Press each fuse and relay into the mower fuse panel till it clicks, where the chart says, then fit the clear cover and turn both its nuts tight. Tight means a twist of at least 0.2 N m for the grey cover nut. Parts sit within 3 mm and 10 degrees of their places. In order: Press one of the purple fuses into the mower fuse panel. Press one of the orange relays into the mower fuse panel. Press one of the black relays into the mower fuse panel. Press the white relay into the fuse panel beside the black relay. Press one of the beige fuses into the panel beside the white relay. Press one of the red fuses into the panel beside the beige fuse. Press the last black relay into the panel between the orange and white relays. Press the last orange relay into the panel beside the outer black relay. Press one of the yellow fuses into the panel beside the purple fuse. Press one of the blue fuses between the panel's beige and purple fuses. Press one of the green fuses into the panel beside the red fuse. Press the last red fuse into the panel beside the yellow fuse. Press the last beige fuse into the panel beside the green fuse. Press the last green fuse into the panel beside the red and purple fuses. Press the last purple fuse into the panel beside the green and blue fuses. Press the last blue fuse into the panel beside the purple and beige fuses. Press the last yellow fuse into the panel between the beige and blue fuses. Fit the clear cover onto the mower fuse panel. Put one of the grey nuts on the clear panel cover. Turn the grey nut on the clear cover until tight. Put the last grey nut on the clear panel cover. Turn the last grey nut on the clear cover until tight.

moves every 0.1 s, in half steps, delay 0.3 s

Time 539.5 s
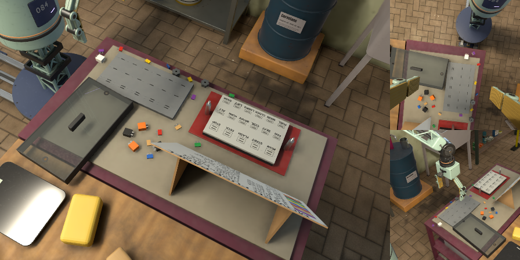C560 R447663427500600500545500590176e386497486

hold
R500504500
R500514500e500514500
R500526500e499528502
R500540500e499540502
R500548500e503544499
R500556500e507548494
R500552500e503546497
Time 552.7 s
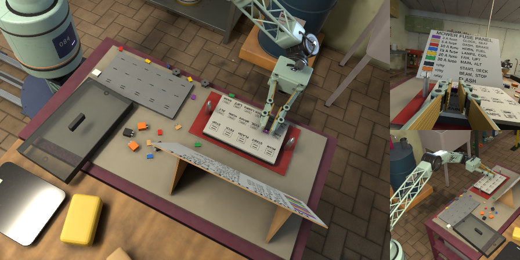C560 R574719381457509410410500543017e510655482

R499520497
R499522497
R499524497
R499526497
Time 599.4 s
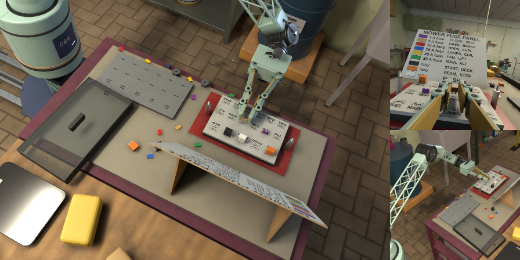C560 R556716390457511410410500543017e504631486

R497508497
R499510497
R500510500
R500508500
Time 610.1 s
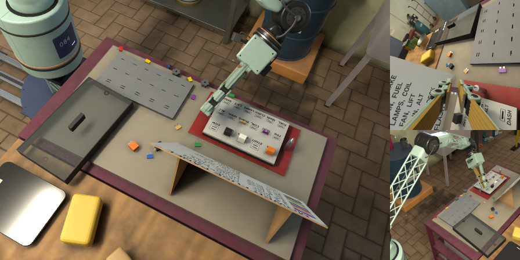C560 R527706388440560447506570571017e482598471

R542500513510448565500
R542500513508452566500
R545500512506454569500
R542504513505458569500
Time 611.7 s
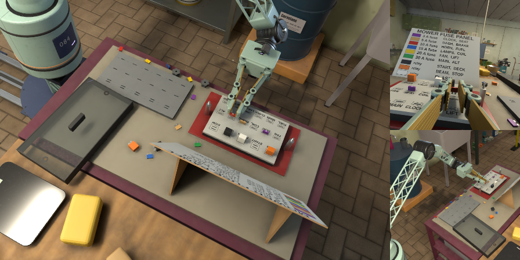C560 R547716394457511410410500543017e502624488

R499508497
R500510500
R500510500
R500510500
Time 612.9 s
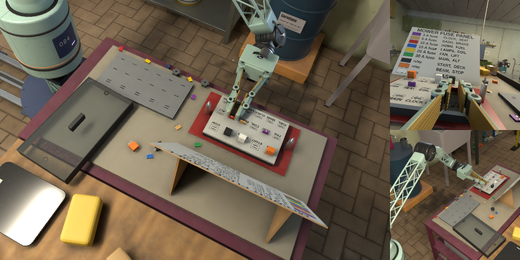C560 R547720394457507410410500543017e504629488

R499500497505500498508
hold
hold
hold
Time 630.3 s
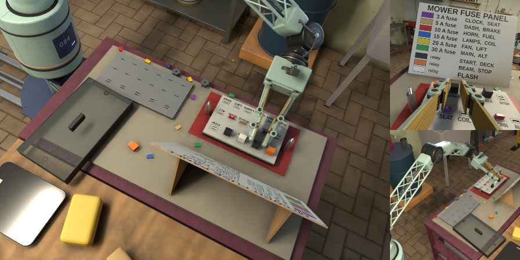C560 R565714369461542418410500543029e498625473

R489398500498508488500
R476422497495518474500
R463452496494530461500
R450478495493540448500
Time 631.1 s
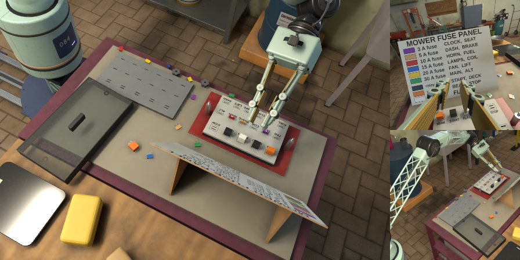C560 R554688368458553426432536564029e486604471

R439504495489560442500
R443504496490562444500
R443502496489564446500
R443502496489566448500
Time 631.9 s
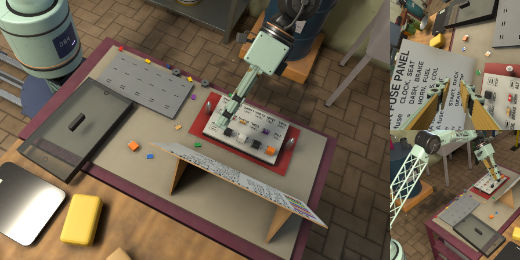C560 R530690367458575450540565564029e468586462

R445502497491572459500
R446504495490572461500
R445502497489572463500
R444502495488574465500
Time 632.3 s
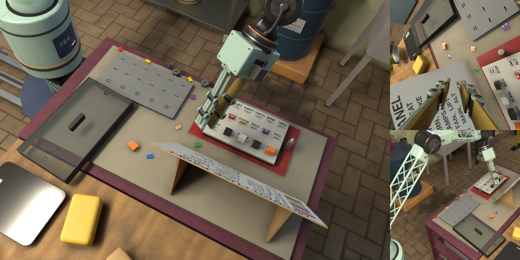C560 R519691366461584463582550526029e458579457

R446500495490576466500
R448502496491576468500
R446502495492578471500
R448504496492578471500
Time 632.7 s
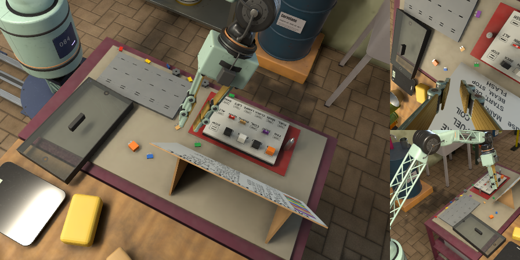C560 R508691366467590474593527475029e448572453

R446502495493578474500
R448500496493578474500
R448502494495578476500
R446502495496580477500
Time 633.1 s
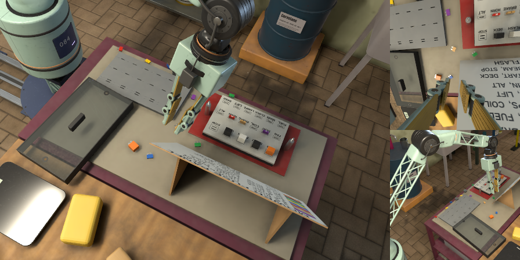C560 R497692365474595484568506427029e437566450

R448502496497580480500
R448500496497582480500
R450502497499582482500
R448502496500580483500
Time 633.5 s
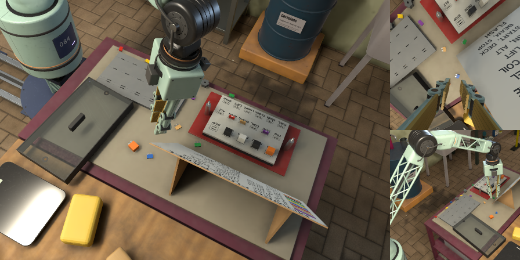C560 R486692364484598492518495402029e426560448

R450506495502578484500
R455516495502572486500
R460534497503560488500
R475566498503540493500
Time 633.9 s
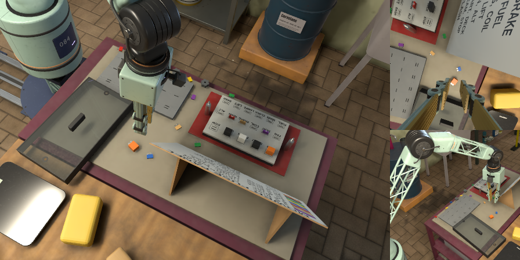C560 R476693363494600498460495408029e415555447

R484590498502524496500
R496602500
R497594501500504500500
R500566500
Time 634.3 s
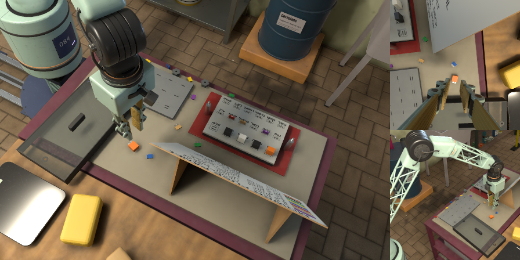C560 R470702363500600500434500425029e411555445

R500540500498500499500
R500516500
hold
hold
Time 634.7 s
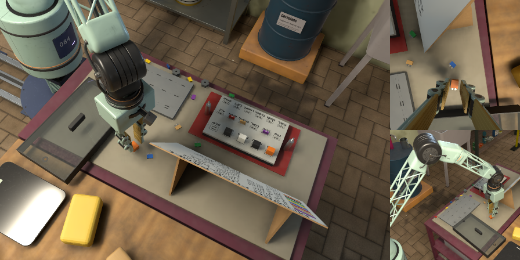C560 R469720363500600501431500427029e416562437

hold
R502506501
R502514501500498500500
R502522501
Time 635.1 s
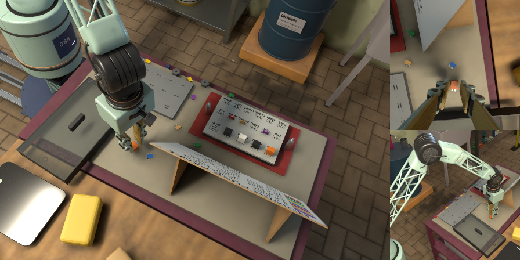C560 R469721363500600500432500427029e416562437

R499526502
R499524502
R500518500
hold
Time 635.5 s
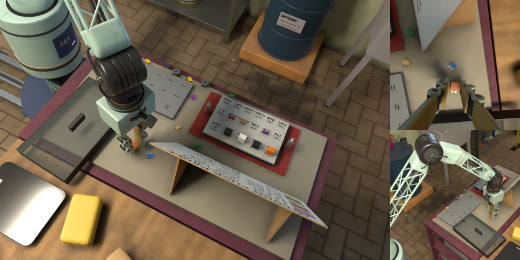C560 R470724363500600500432500426029e417563436

R500504500
R500502500500500500488
hold
hold
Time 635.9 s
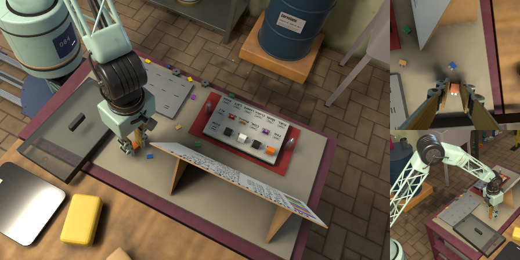C560 R470727363500600500432500426029e418564435

hold
hold
hold
hold
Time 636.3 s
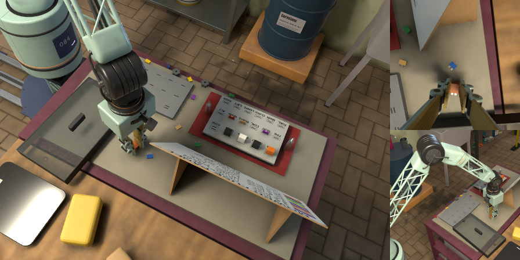C560 R470727363500600500432500426021e418564435

hold
R502496501500492500500
R503494503500480500500
R504494506500460500500
R505498509500442500500
R507498509500432500500
R507498509500432500500
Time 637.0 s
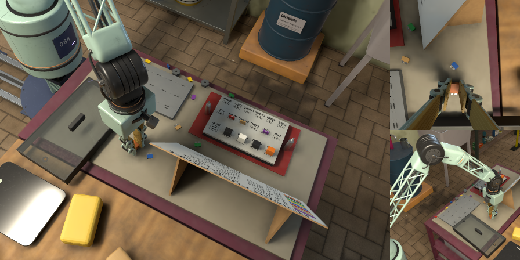C560 R470726364500600500444500417021e418564436

R507500509500432500500
R505502509500436500500
R503504508500454500500
R500506504500474500500
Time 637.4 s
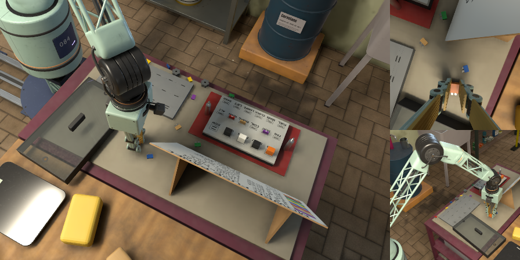C560 R471726366500600500489500401021e419564437

hold
R500502500500496500510
R500500500500500500507
hold
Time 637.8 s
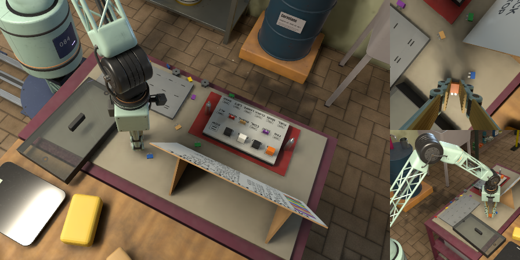C560 R472727367500600500513500401021e419564437

hold
R500500500
R500492500501500503500
R502484501501498507500
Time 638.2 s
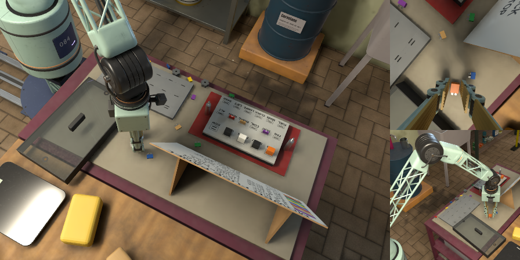C560 R472727367500600500513500401028e419564437

R506472500503498520500
R510466502500496537500
R514472502495498550500
R514480502488500556500
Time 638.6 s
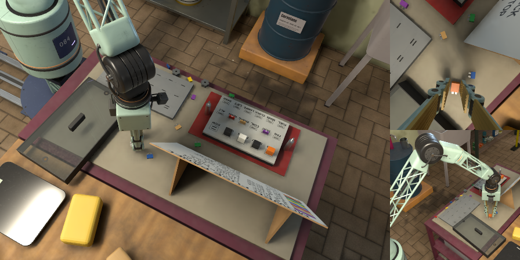C560 R472724367494600501514502401028e421564438

R511492500488502545500
R506500500489502528500
hold
R502502501
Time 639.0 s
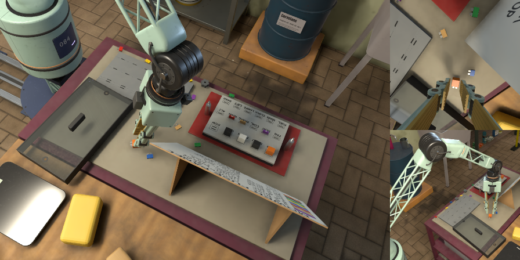C560 R475719367463593497513502401028e437573439

hold
hold
R500508500
R500516500502500501500
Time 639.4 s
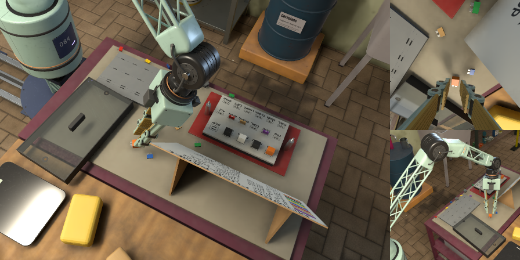C560 R475719367458591494513499401028e440575439

R500524500
R500526500
R500524500
R500518500
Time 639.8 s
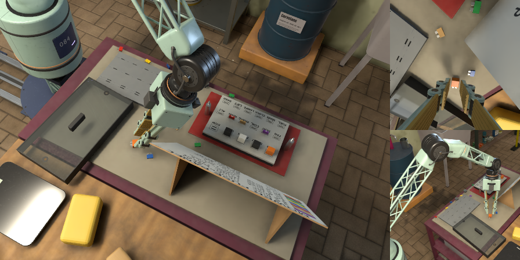C560 R475722367458591495513500401028e441577438

R500510500
hold
R500502500500500500471
hold
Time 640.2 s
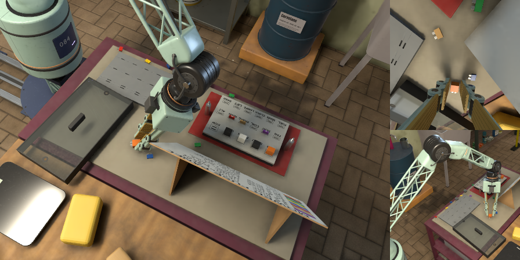C560 R475726367458591495512500401028e443579437

hold
hold
hold
hold
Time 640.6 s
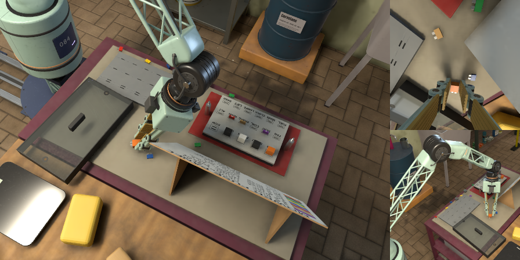C560 R475726367458591495512500401022e443579437

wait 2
R500488500
R500470500
R500440500
R500420500500498500500
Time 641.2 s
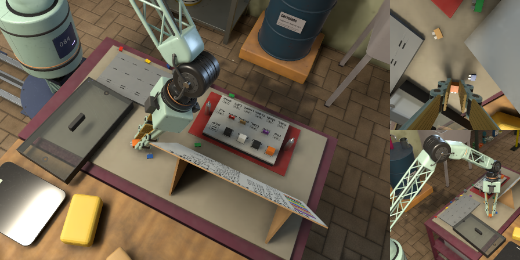C560 R475726367458591495513500401021e442578437

R504410502503490503500
R511418505506480507500
R521440506512462513500
R529462508515446517500
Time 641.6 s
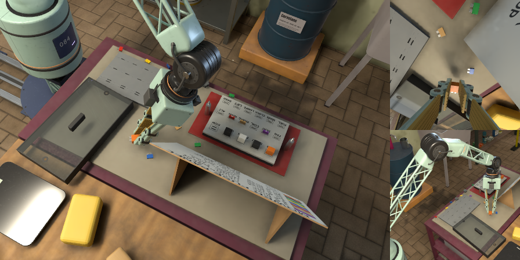C560 R475713367459591494514500401021e438572442

R537484511520432521500
R542492515523426524500
R543496515524424525500
R542496515524424527500
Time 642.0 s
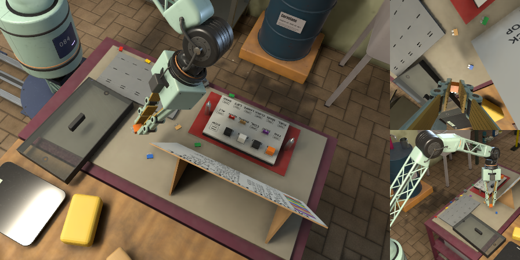C560 R480701368454588489542511410021e441571447

R542494513524426527500
R542496513525428528500
R542496515527428530500
R542496515528428533500
